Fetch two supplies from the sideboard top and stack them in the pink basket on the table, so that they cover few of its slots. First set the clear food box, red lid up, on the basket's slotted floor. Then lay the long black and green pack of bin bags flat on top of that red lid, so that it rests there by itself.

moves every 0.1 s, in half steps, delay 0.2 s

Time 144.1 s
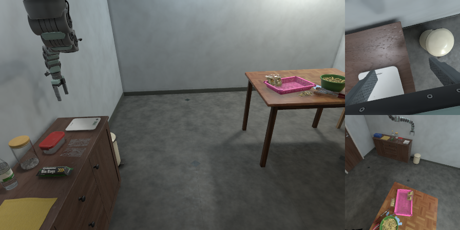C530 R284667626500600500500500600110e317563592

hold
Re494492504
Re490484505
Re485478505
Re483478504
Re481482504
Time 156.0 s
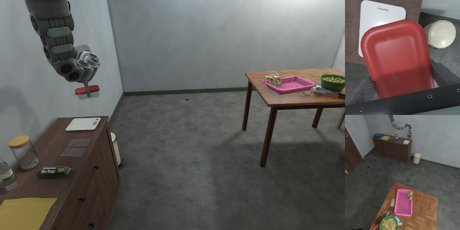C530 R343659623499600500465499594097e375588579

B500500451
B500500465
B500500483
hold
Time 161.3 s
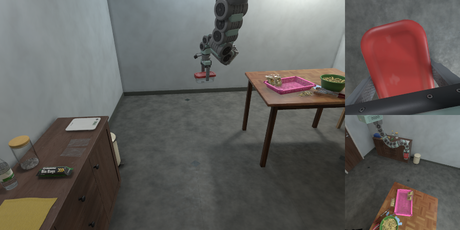C530 R562659675500600501479499598097e588588627

B469482500
B465479500
B462477501
B458474501
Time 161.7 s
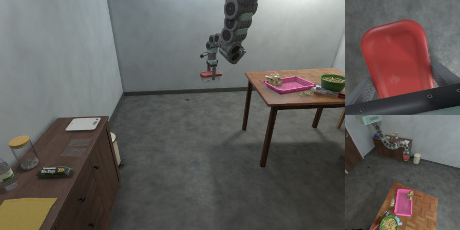C530 R577659679500600501479499598097e603588630

B454472500
B450470500
B447468501
B445467501
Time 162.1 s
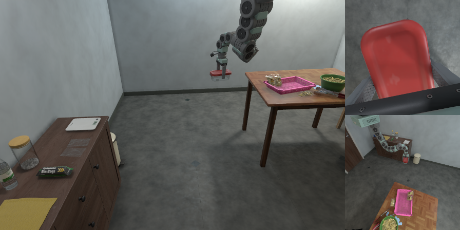C530 R600659684500600501479499598097e626588636

B443466501
B441465501
B440463501
B439462501
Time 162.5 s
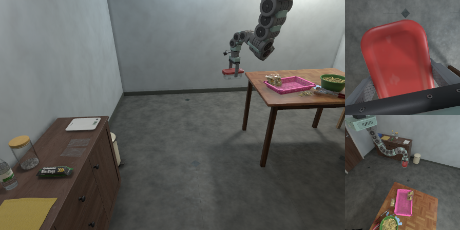C530 R624659690500600501478499598097e646588641

B438462501
B437463500
B437463500
B438463501
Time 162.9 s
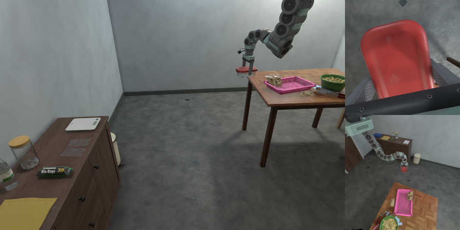C530 R659659698500600501478499598097e685588650

B440463501
B441464501
B442465501
B444466501
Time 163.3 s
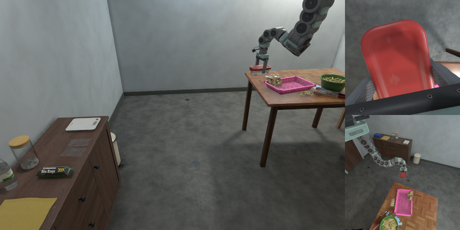C530 R685659705500600501478499598097e708588656

B447468501
B450470500
B453473500
B455480501
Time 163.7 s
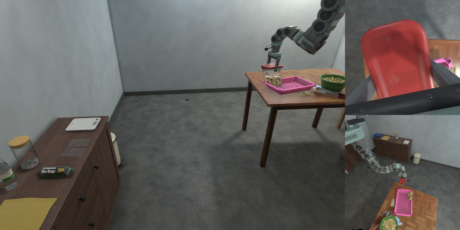C530 R715659712500600501478499597097e742588664

B457486501
B461489500
B466490500
B471491501
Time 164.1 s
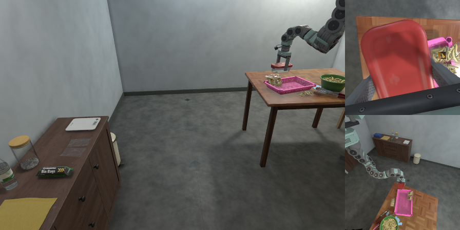C530 R735659714500600501477499597097e762588666

B476492501
B481494500
B486496500
B492497500
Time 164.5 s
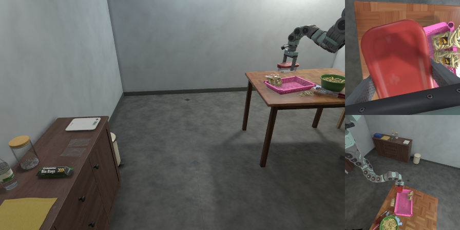C530 R747659714500600501477499597097e773588666

hold
hold
hold
hold
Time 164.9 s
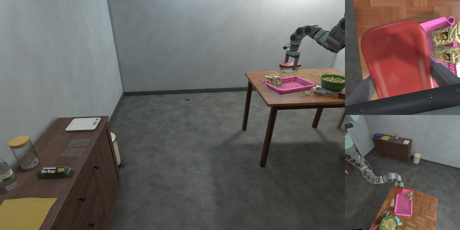C530 R749659714500600501477499597097e775588666

hold
R500504500
R500514500e500514500
R500528500e500530500
R500542500e500544500
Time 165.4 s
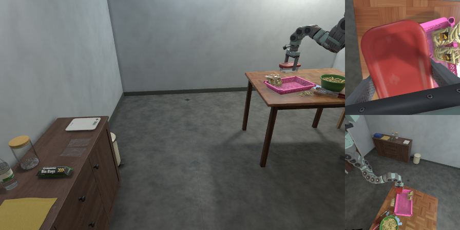C530 R749660714500600501477499597097e775589666

R498550499e498554499
R500560500e496558499
R500560500e498556499
R500552500e498552499
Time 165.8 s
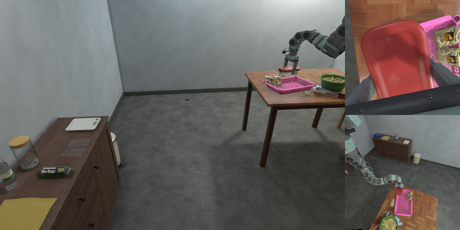C530 R749671714500600500477500597097e775600666

R499548502e500548500
R500542500e500544500
R500542500e500544500
R500542500e500544500
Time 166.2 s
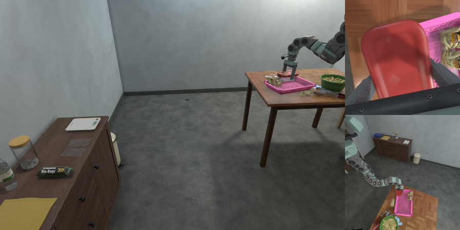C530 R749681714500600500477500597097e775608666

R500538500e501542503
R500524500e501532503
Re501516503
Re500502500
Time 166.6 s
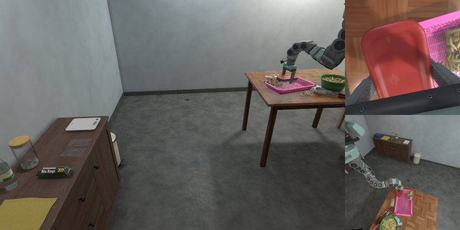C530 R749689714500600501477499597097e775618666

Re498500499
Re500500500
hold
hold
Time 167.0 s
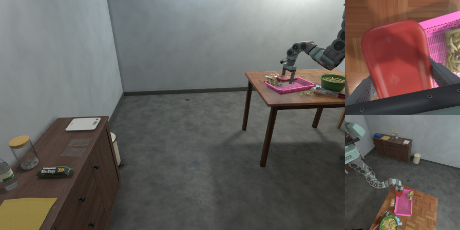C530 R749690714499600500477499597097e775619666

hold
R522500521500498500500
R546500546
R566500567500496500500
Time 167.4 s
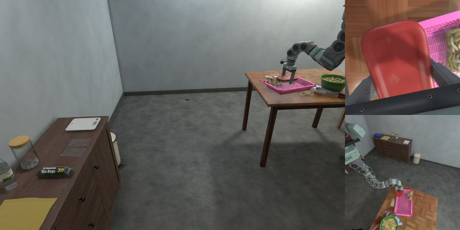C530 R750690715499600500477500597097e775618667

R573506571501496498500
R571520573503496497500
R561538563503496497500
R539560537
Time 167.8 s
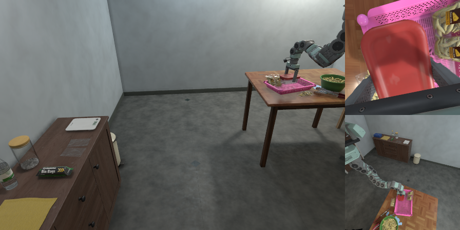C530 R764692729498600499475501597097e770615676

R519574518504498495500
R507570505
R502552501
R503534503
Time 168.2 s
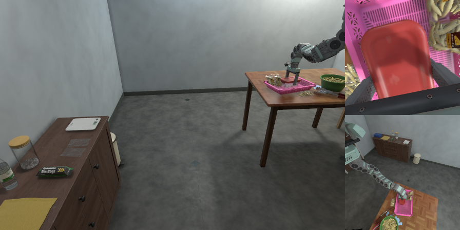C530 R769706734500600499473501596097e764618682

R502526501
hold
hold
hold
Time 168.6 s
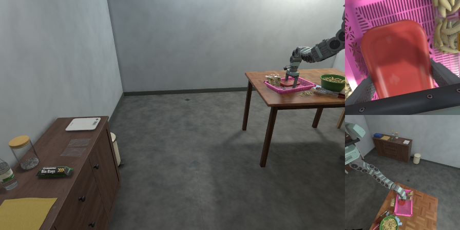C530 R769711734500600500473500596097e763620682

R500506500500500500513
hold
hold
hold
hold
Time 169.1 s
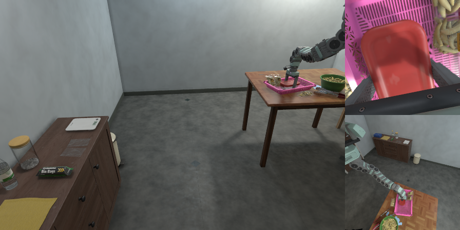C530 R769711734500600500473500596097e763620682

hold
R499482502
R499452502
R493426497500504500500
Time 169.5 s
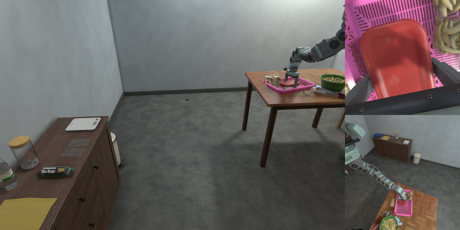C530 R769711734500600500473500596110e763620682

R475414488500510500500
R448426480500518500500
R417450472497528501500e493492478
R399474461497536501500e486506482
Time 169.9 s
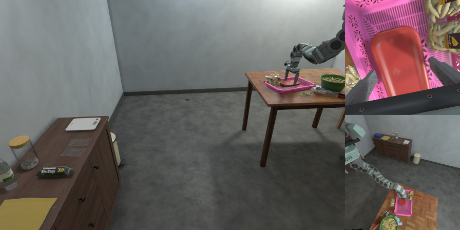C530 R766696733501600501478499597110e766615677

R394488459497540501500e476510480
R391498455497540501500
R389498461499540502500
R389498461499540502500
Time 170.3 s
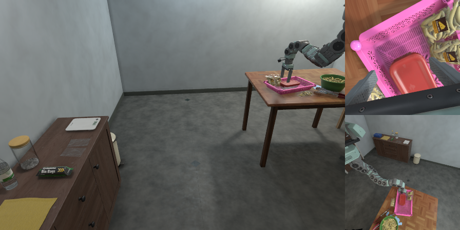C530 R746690725501600501503499600110e761617673

R389500459497540503500
R392500458497540501500
R394498459497540501500
R397498460499536502500e433498489
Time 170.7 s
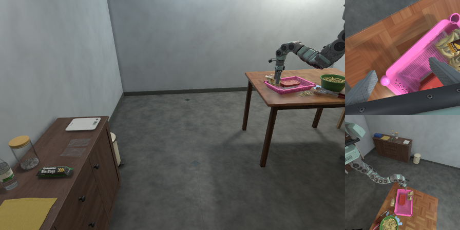C530 R723690717500600500532500595110e749619670

R408498466500532500500e438494489
R434500476500524500500
R469506490
R497506497498504499500
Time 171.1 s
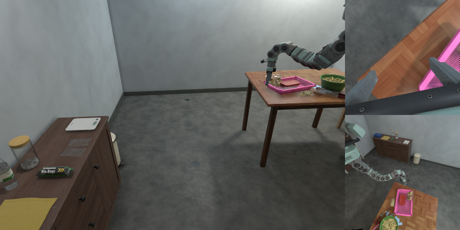C530 R702688709500600501555500584110e737618668

hold
hold
hold
B502501501
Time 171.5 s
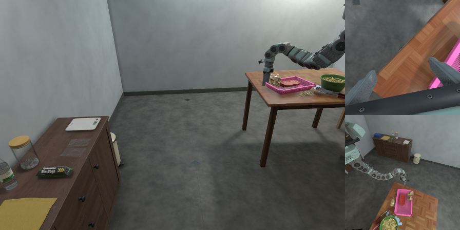C530 R700690708500600500558500582110e736619668

B505502502
B509503503
B512504504
B515505506
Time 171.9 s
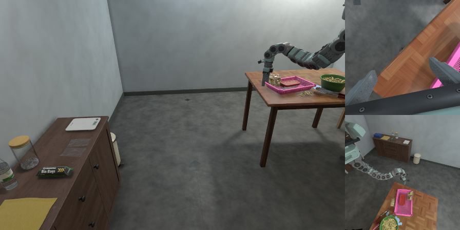C530 R698690708500600500557500582110e733619667

B519505507
B523506508
B526508509
B529509510
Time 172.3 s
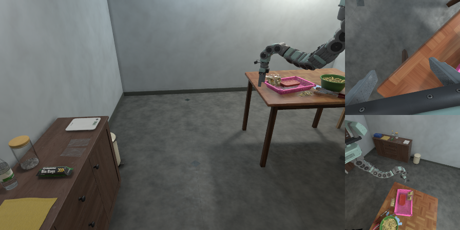C530 R688690706500600500556500583110e726619667

B532509512
B535510513
B538512514
B541513515
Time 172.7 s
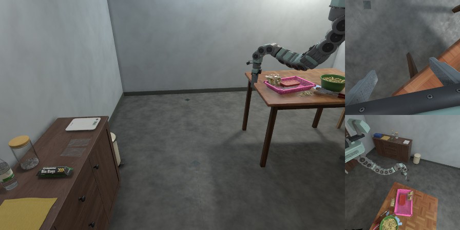C530 R668690702500600500552500585110e705619664

B544513516
B547514517
B550515518
B552516519
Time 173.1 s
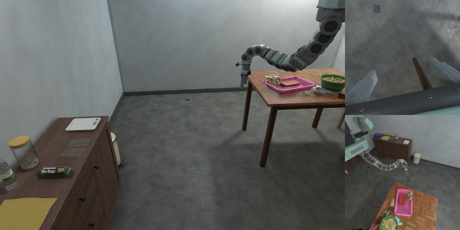C530 R642690696500600500548500588110e681619659

B554516520
B556517521
B559518521
B561519522
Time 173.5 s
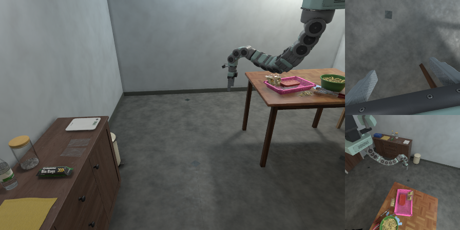C530 R614690688500600500543500590110e660619654

B562519523
B564520524
B566520524
B567520524
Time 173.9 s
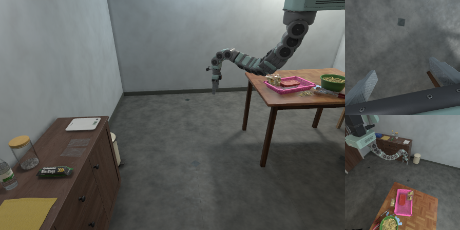C530 R574690673501600500536500593110e618619642

B568521525
B569522525
B570522526
B571522526
